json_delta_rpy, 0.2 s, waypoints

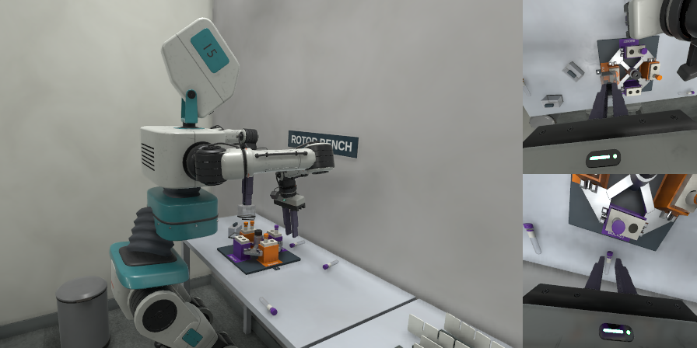R 477 -53 758, 18 3 -98, -16 99 0, 25. L 321 44 882, -7 -10 -99, 8 -99 10, 11. Base. Camera -306 -1068 1232, 52 84 -18, 85 -52 3

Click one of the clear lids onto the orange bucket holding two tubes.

{"right": {"position": {"x": -0.5, "y": -1.1, "z": -9.5}, "rotation": {"roll": 0.0, "pitch": -0.1, "yaw": -0.1}}, "left": {"position": {"x": 0.2, "y": -18.9, "z": -26.0}, "rotation": {"roll": -1.1, "pitch": -0.4, "yaw": -4.0}, "grip": 0.06}, "base": {"forward": -0.1, "left": 0.0, "turn_left": 0.0}}
